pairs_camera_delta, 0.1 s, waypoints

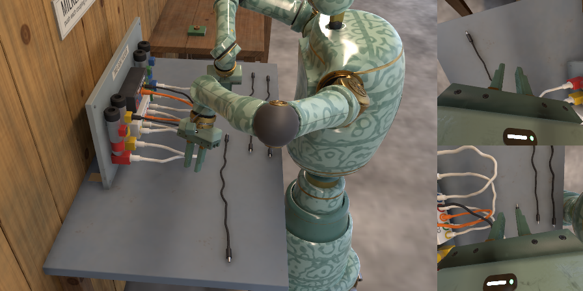R 16 -180 1448, -2 49 87, 100 -1 3, 24. L -71 54 1167, -21 91 37, -84 -36 42, 24. Base. Camera 983, 1 -77 -64

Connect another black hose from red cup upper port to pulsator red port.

R: position x=+9 y=+39 z=+30 rotation rx=+0.2 ry=-0.9 rz=-1.0 | L: position x=+36 y=+69 z=-7 rotation rx=-0.1 ry=-10.4 rz=-8.7 | base forward=+0 left=+0 turn_left=+0.0
